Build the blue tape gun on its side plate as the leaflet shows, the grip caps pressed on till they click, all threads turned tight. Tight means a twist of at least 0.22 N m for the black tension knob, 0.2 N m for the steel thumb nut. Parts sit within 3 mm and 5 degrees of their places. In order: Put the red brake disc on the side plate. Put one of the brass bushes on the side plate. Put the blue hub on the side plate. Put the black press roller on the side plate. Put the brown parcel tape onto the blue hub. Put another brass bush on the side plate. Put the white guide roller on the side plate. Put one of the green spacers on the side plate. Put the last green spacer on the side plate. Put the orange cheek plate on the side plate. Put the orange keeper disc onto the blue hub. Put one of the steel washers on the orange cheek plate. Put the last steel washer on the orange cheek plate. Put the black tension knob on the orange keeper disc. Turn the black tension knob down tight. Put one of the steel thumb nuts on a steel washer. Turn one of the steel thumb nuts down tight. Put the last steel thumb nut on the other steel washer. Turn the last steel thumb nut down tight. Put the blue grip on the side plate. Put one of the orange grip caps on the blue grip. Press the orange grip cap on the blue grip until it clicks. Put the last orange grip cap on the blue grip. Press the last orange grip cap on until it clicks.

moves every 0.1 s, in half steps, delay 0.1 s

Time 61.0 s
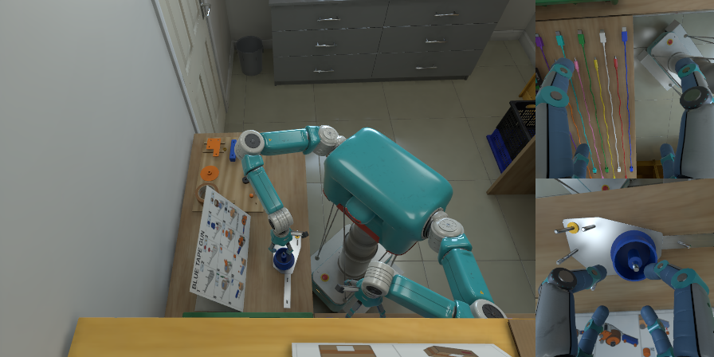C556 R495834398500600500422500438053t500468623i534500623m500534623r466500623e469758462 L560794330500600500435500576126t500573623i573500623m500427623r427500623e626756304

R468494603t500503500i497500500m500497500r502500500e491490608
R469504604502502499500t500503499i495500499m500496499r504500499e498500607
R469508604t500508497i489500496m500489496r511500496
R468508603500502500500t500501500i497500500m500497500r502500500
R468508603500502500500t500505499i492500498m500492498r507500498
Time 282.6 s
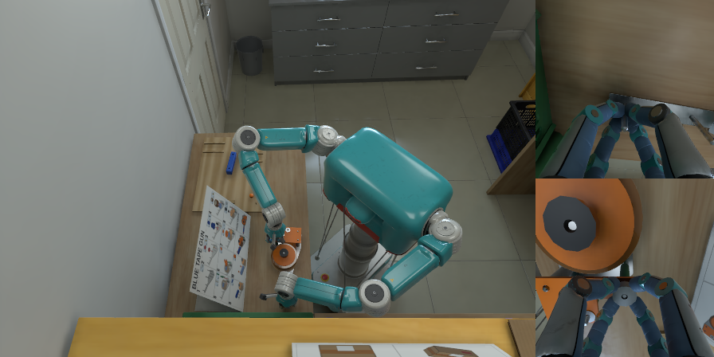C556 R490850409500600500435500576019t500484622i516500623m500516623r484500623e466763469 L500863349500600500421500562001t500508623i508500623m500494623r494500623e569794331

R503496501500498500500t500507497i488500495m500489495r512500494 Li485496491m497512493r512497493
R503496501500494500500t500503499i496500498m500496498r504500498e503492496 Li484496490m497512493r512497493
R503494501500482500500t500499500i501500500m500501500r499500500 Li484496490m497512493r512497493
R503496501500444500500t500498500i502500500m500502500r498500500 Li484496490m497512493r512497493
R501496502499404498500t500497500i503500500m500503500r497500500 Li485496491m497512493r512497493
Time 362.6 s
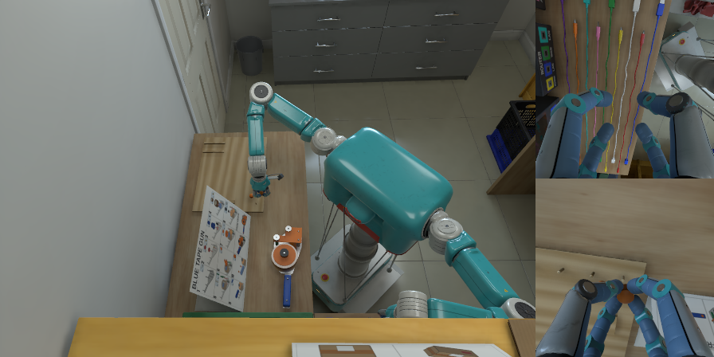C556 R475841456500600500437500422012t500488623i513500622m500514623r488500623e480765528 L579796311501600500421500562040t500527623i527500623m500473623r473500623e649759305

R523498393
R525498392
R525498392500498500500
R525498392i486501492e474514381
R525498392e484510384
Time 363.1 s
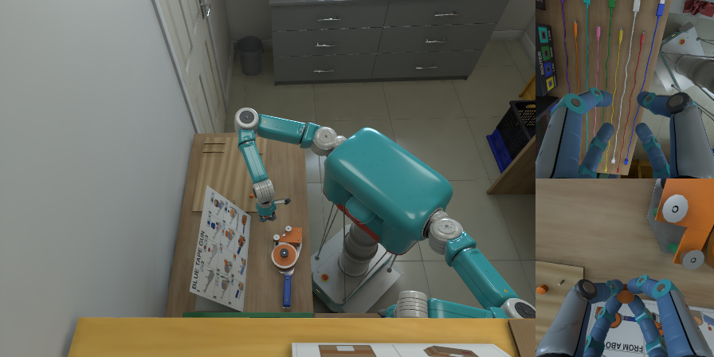C556 R482841426500600501438500421012t500488623i513500622m500514623r488500623e465770498 L579796311501600500421500562040t500527623i527500623m500473623r473500623e649759305

R523496393498498501500e495510387
R525498392e503514390
R525498392e511514392
R523498393498498501500e521508394
R525496392
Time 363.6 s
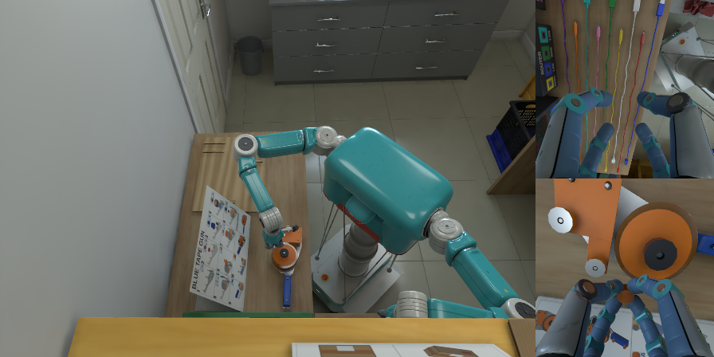C556 R488841397500600500439500421012t500488623i513500622m500514623r488500623e464774467 L579796311501600500421500562040t500527623i527500623m500473623r473500623e649759305

R526498394
R523496393498498501500
R525496392
R524498395
R521508398
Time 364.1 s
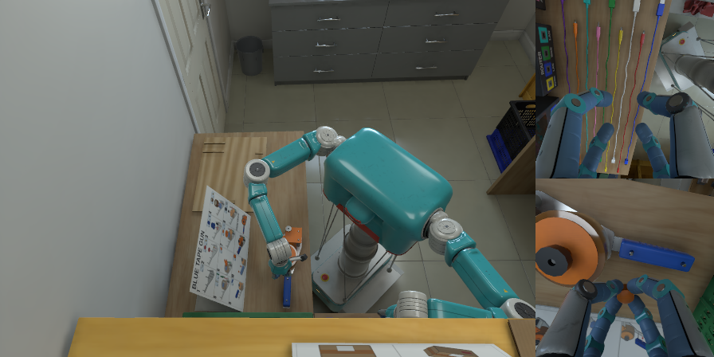C556 R495841367500600500440500420012t500488623i513500622m500514623r488500623e475777439 L579796311501600500421500562040t500527623i527500623m500473623r473500623e649759305

R520518408498498501500
R514530432
R511542456
R504546478e530528475
R502538490e517518489
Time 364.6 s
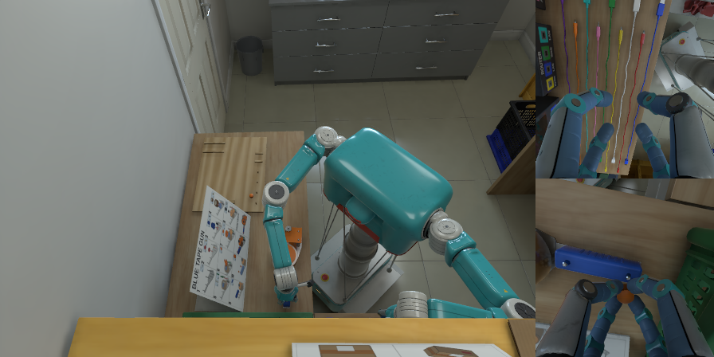C556 R499849348500600500441500419012t500488623i513500622m500514623r488500623e492785420 L579796311501600500421500562040t500527623i527500623m500473623r473500623e649759305

R501518497
hold
R499498503500500500500
hold
Ri486501493m500483490r516501490
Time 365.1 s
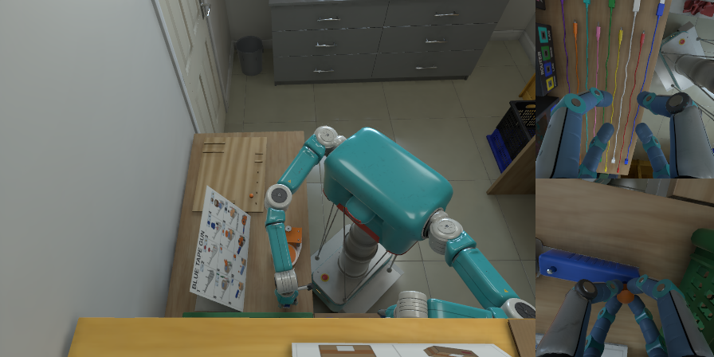C556 R499854348500600500441500419012t500488623i513500622m500514623r488500623e494787419 L579796311501600500421500562040t500527623i527500623m500473623r473500623e649759305

R501500502
R499504503
R499506503
R501506502
R503506501
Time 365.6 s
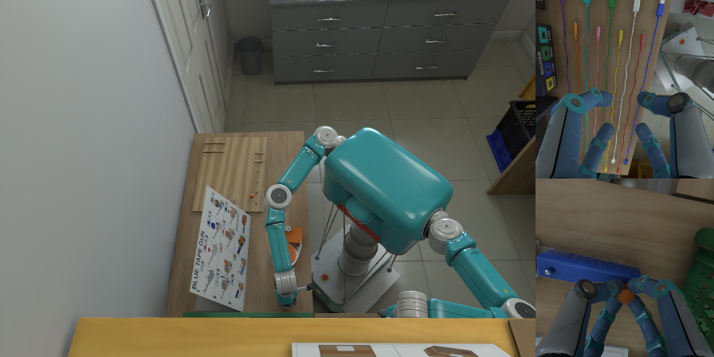C556 R499855348500600500441500419012t500488623i513500623m500513623r488500622e494788419 L579796311501600500421500562040t500527623i527500623m500473623r473500623e649759305

R501504502
R501504502
R501504502i485501492r515501491
hold
hold
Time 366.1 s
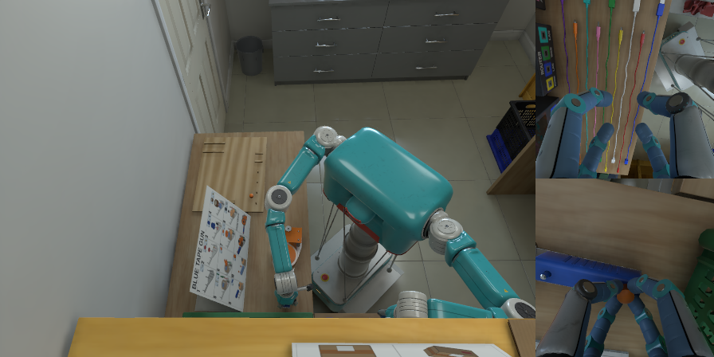C556 R499857348500600500441500419012t500488623i513500623m500513623r488500622e494789419 L579796311501600500421500562040t500527623i527500623m500473623r473500623e649759305

R500498500500498500500t500508496i489501494m500487493r512501494
R500496500t500503499i496500498m500495498r504500498
R502490499t500499500i501500500m500501500r499500500
R502482499t500498500i502500500m500502500r498500500
Rt500497500i503500500m500503500r497500500
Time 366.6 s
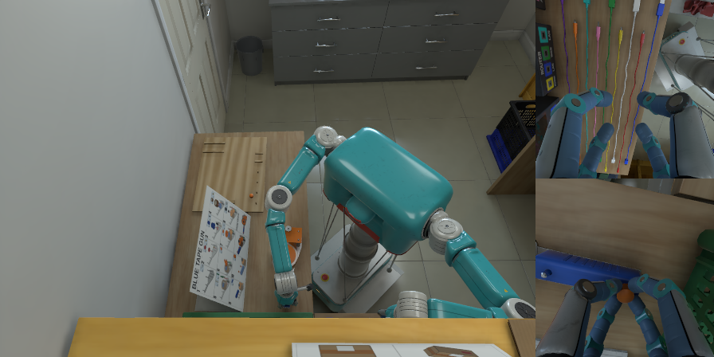C556 R499856348500600500442500419015t500486623i515500623m500515623r486500623e494789419 L579796311501600500421500562040t500527623i527500623m500473623r473500623e649759305

R501492502t500497500i503500500m500503500r497500500
R501498502500502500500i503500500
Rt500497500r498500500
Rm500501500r498500500
Rt500503500i498500500m500497500r502500500
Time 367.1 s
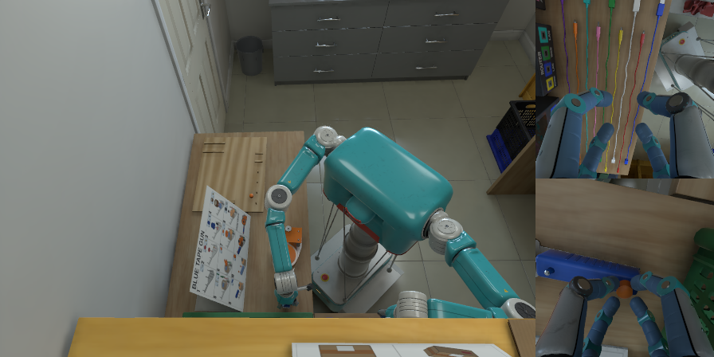C556 R499855348500600500441500419022t500482623i518500623m500518623r483500623e494788419 L579796311501600500421500562040t500527623i527500623m500473623r473500623e649759305

Rt500506500i495500500m500495500r504500500
hold
R501496502t500506500i495500500m500495500r505500500
Rt500501499i495500500m500494500r505500500
Rt500500499i495500500m500499499r505500500
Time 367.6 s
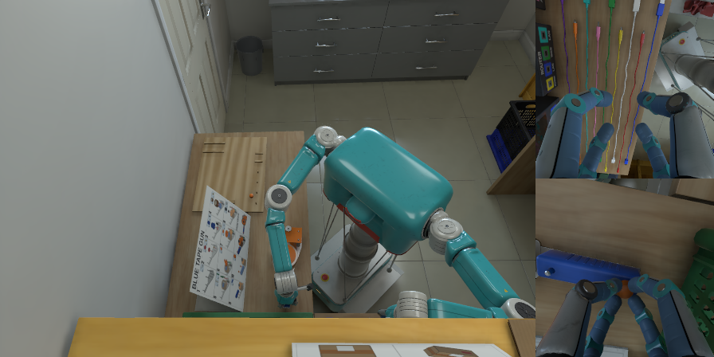C556 R499855348500600500441500419013t500487624i514500623m500514624r486500623e494788419 L579796311501600500421500562040t500527623i527500623m500473623r473500623e649759305

Rt500507497i493500497m500492496r506500497
Rt500509496i492500495m500490494r508500495
R501500502t500508497i492500495r508500495
R501508502t500505498i493500496m500493497
R501518502
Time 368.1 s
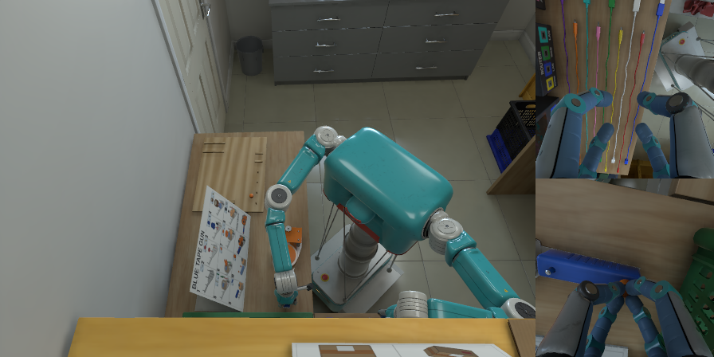C556 R499854348500600500441500419006t500491622i511500622m500511622r490500622e494788419 L579796311501600500421500562040t500527623i527500623m500473623r473500623e649759305

R501528502
R501534502i494500497
R501536502
R501538502
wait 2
R501528502
R501516502
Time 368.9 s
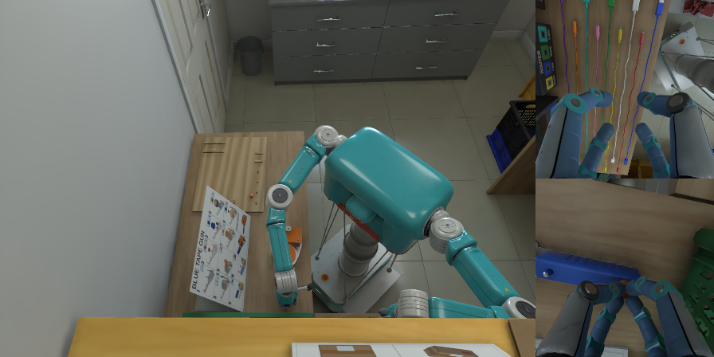C556 R499855348500600499441499419006t500491622i511500621m500510622r489500621e494789419 L580795312500600500421500562040t500527623i527500623m500473623r473500623e649759305

R500504500
R501494502
R501494502
R501494502
Rt500505497i493500496m500492495r507500496
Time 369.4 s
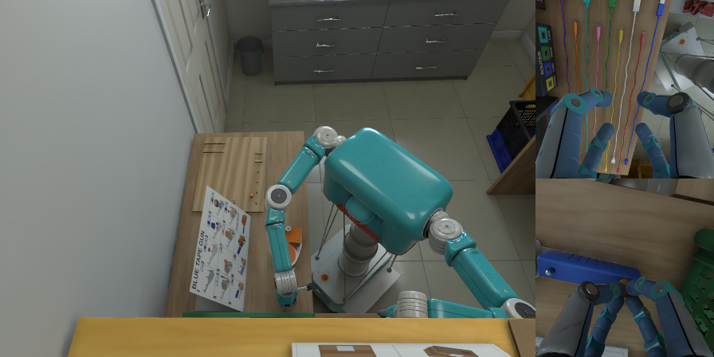C556 R499855348500600500441500419005t500492622i511500622m500511623r490500622e494789419 L579796311501600500421500562040t500527623i527500623m500473623r473500623e649759305

Ri491500496m500490495r508500496
Rt500506497i490500495m500490494r509500495
R500496500500498500500t500503498i494500497m500493496r506500497
Rt500495500i502500499m500502499r497500500
Rt500488501i510500500m500510500r490500501
R501496502t500486502i512500501m500512501r488500502
R501480502i510500502
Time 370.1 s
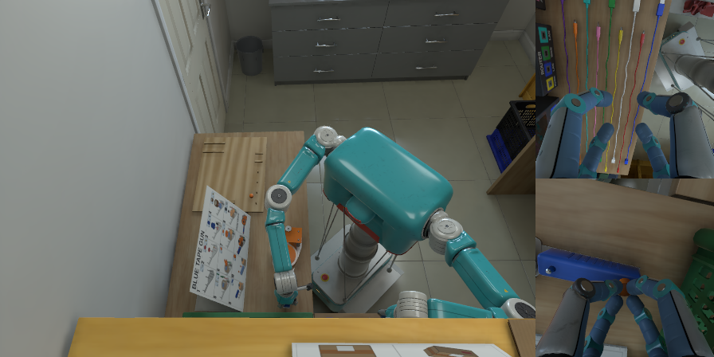C556 R499854348500600500442500419016t500485622i514500622m500514622r486500622e494789419 L579796311501600500421500562040t500527623i527500623m500473623r473500623e649759305

R502458504t500496500m500505501
R498440517500498500500e477462517
R493432533500494500500e462454531
R482444561500492500500e441458556
R475462585500490500500e429464576
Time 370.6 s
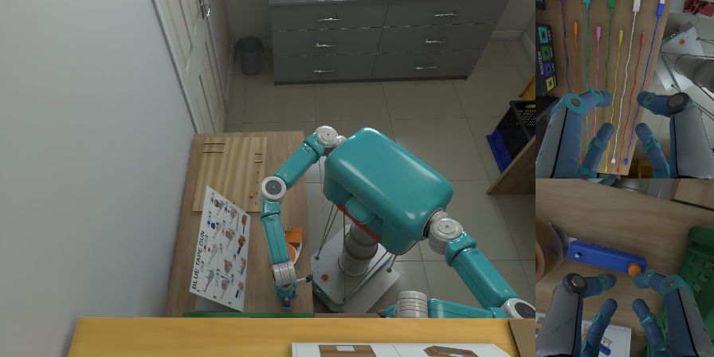C556 R497841353500600500444500417030t500478623i522500623m500521623r479500623e489781423 L579796311501600500421500562040t500527623i527500623m500473623r473500623e649759305

R470484602500490500500
R469500604502490499500
R470510606502490499500
R471510603502490499500
R472510605502492499500
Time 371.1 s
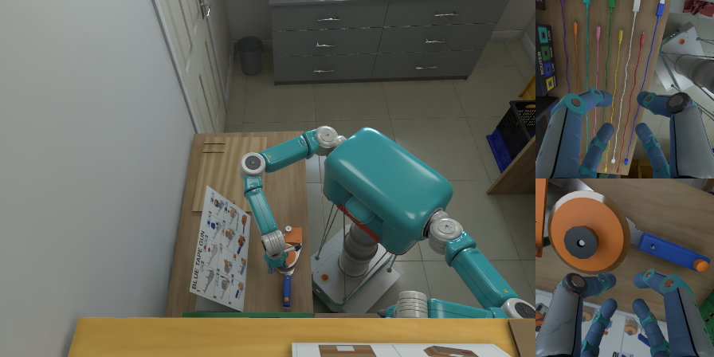C556 R489840380500600500452500412030t500478623i522500623m500521623r479500623e471776446 L579796311501600500421500562040t500527623i527500623m500473623r473500623e649759305

R472512605500492500500e470492597
R471512603500490500500
R471510603502490499500
R470510602502490499500
R469510604500490500500
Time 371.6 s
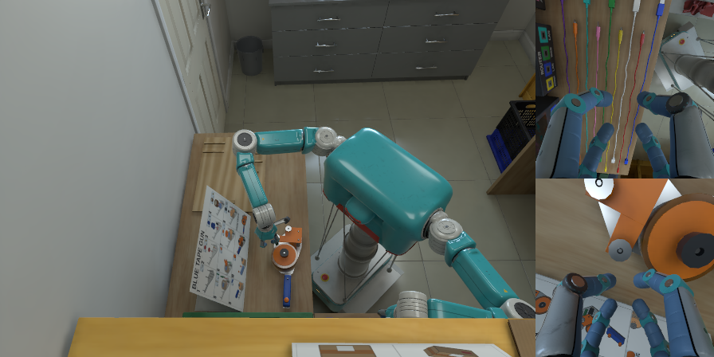C556 R480844408500600500460500408030t500478623i522500623m500521623r479500623e463775473 L579796311501600500421500562040t500527623i527500623m500473623r473500623e649759305

R471510603500490500500
R471510603500490500500
R471512603502490499500
R469512604502490499500e530480595
R470510602500492500500
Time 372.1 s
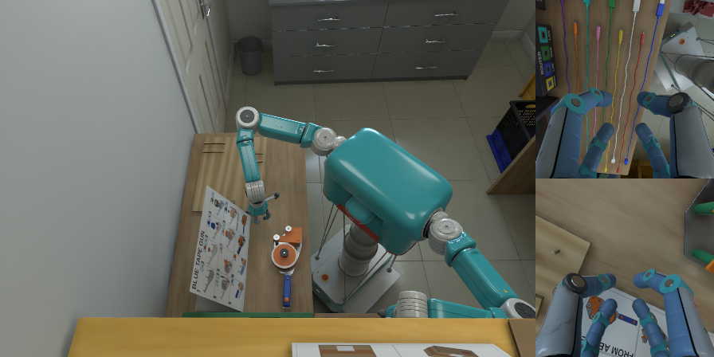C556 R471847436500600500469500405030t500478623i522500623m500521623r479500623e466773502 L579796311501600500421500562040t500527623i527500623m500473623r473500623e649759305

R470510602500492500500
R472512598500490500500
R473514591500490500500
R477518577500492500500
R482522564500494500500
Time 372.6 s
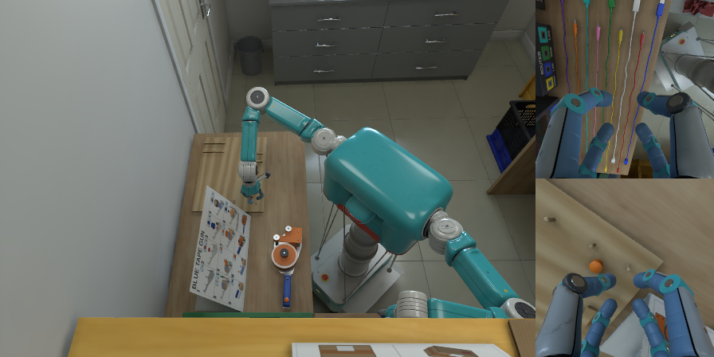C556 R463851462500600500477500403030t500478623i522500623m500521623r479500623e477769525 L579796311501600500421500562040t500527623i527500623m500473623r473500623e649759305

R488526542500496500500
R492530524
R498520513500498500500
R499506503
hold
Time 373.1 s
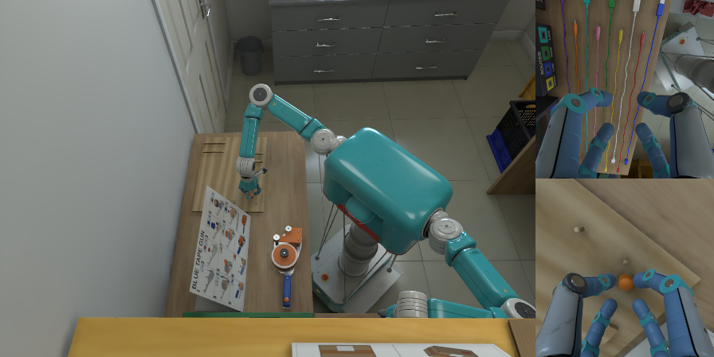C556 R461858470500600500480500402030t500478623i522500623m500521623r479500623e480768530 L579796311501600500421500562040t500527623i527500623m500473623r473500623e649759305

hold
R502508499
R502520499
R502524499
R502520499
R500510500
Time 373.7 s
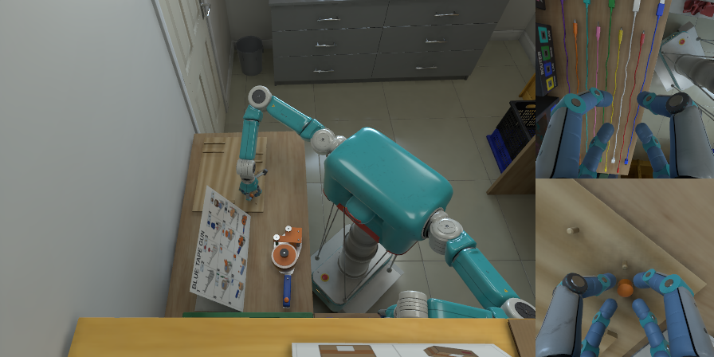C556 R461862470500600500480500402030t500478623i522500623m500521623r479500623e479770529 L579796311501600500421500562040t500527623i527500623m500473623r473500623e649759305

hold
R501498502
hold
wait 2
Rt500504500i495500500m500495500r505500500
hold
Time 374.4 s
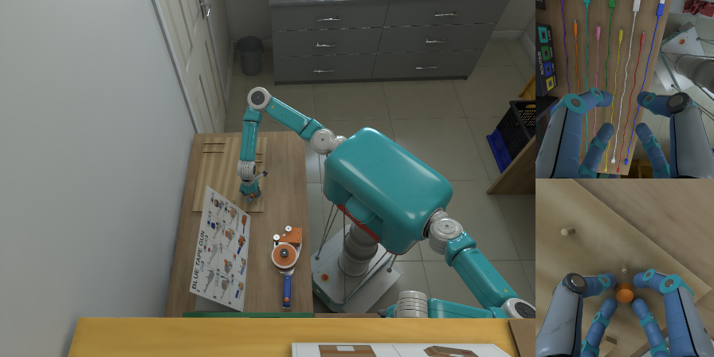C556 R461864470500600500480500402028t500479623i521500623m500521623r479500623e479771528 L579796311501600500421500562040t500527623i527500623m500473623r473500623e649759305

Rt500504500i495500500m500495500r506500500
Rt500504500i494500500m500495500r506500500
Rt500504500i495500500m500495500r506500500
Rt500504500i494500500m500495500r506500500
Rt500504500i499500499m500494499r502500499
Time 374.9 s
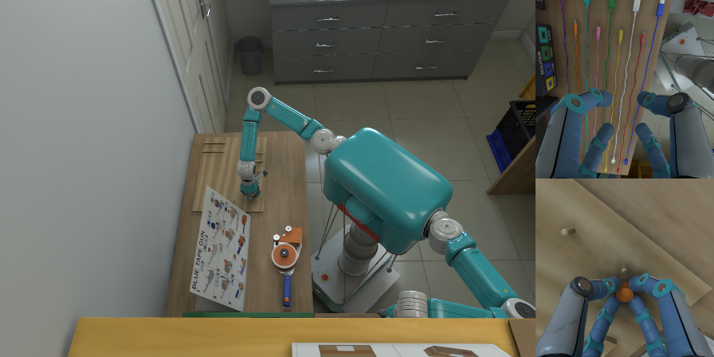C556 R461863470500600500480500402016t500485623i515500624m500515624r486500624e479771528 L579796311501600500421500562040t500527623i527500623m500473623r473500623e649759305

Rt500502499i495500498m500496498r505500498
Rt500506497i489500494m500490494r511500494
Rt500510494i483500491m500484491r517500491
Rt500511494i482500490m500484491r518500490
R500498500500498500500
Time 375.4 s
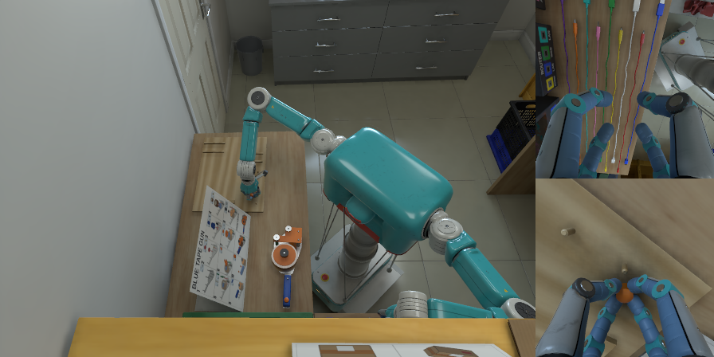C556 R461863470500600500480500402012t500487622i513500623m500512623r488500623e479771528 L579796311501600500421500562040t500527623i527500623m500473623r473500623e649759305

Rt500509495
R500498500500500500500
R500484500500502500500
R501464502
R502440499500502500500
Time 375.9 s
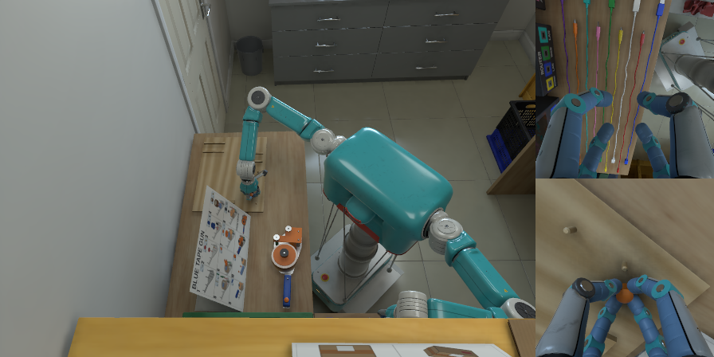C556 R461862470500600500480500402012t500487622i513500623m500512623r488500623e479771529 L579796311501600500421500562040t500527623i527500623m500473623r473500623e649759305

R503422494500504500500
R510416477500508500500
R520422449500512500500
R530438423502514499500
R537462406502514499500e451504433
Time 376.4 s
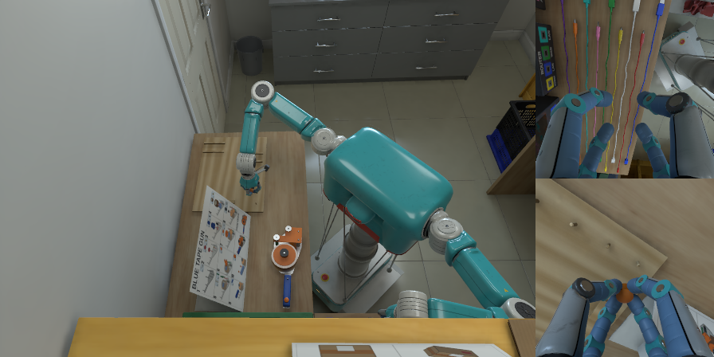C556 R464842462500600500473500404012t500487622i513500623m500512623r488500623e481766530 L579796311501600500421500562040t500527623i527500623m500473623r473500623e649759305

R539482398500514500500
R541492397501514502500
R541498397500514500500
R541498397498516501500
R541498397498516501500
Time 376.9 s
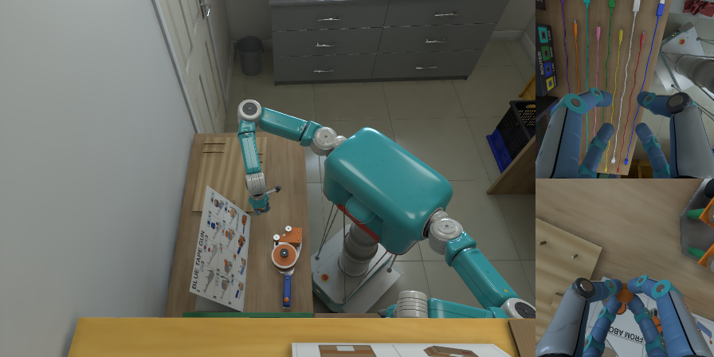C556 R475839434500600500461500408012t500487622i513500623m500512623r488500623e468769507 L579796311501600500421500562040t500527623i527500623m500473623r473500623e649759305

R541498397500514500500e479510387
R541498397500514500500e490504386
R541498397500514500500e499508386
R541498397498514501500
R541496397498514501500
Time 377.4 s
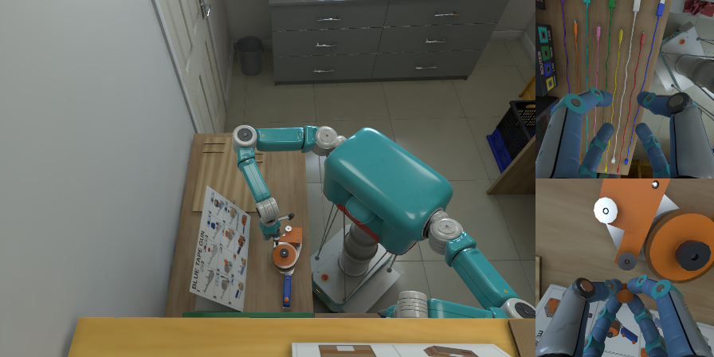C556 R486839406500600501449501414012t500487622i513500623m500512623r488500623e463772476 L579796311501600500421500562040t500527623i527500623m500473623r473500623e649759305

R542498399498514501500
R541498397498516501500
R539506403500514500500
R535518412500512500500e541514411
R528534429498512501500
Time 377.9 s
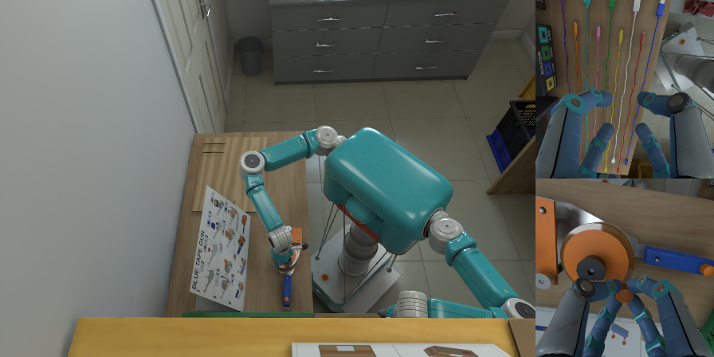C556 R497840379501600501437501422012t500487622i513500623m500512623r488500623e470776448 L579796311501600500421500562040t500527623i527500623m500473623r473500623e649759305

R519548454498510501500
R512552476498508501500
R506544490498506501500
R503528496498504501500
R500510500
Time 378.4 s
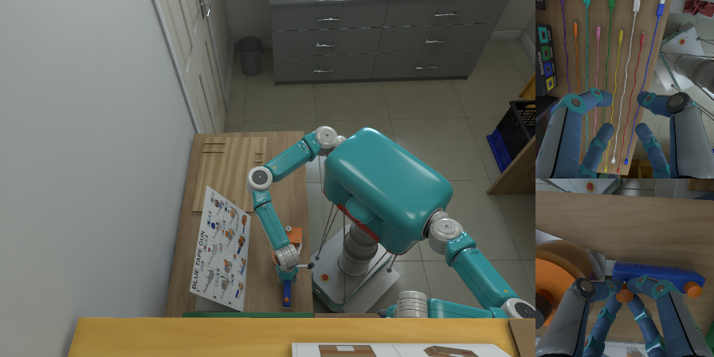C556 R500853369500600500431500427012t500487622i513500623m500512623r488500623e477783436 L579796311501600500421500562040t500527623i527500623m500473623r473500623e649759305

hold
R502498504500500500500
hold
R501498502
R500502500
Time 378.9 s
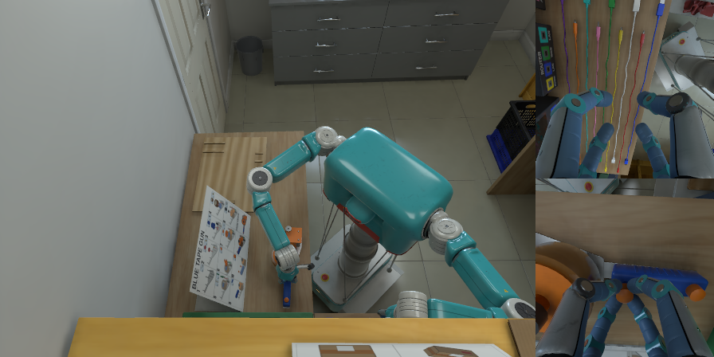C556 R501854369500600500431500428012t500487622i513500623m500512623r488500623e477784436 L579796311501600500421500562040t500527623i527500623m500473623r473500623e649759305

R500506500
R503506501
R503504501
R501504502
R501504502
